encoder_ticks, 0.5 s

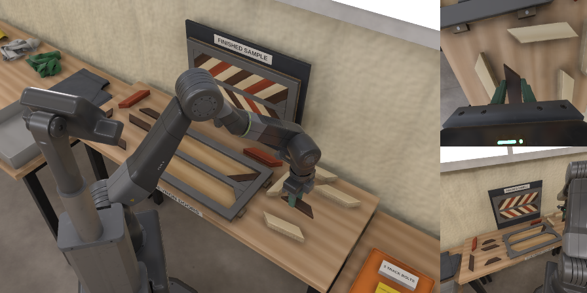R joints 84 47 73 0 59 -119, 50 -575 77, 0 -1 -100, 57 -82 0, 30. Torso joints 478. Base. Camera -690 -170 1124, 70 -15 -70, -22 -98 -1
3008,2586,2880,2046,2722,694,30,478,0,0,2048

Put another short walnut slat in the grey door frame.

2892,2473,3097,2049,2621,1057,20,478,0,0,2048
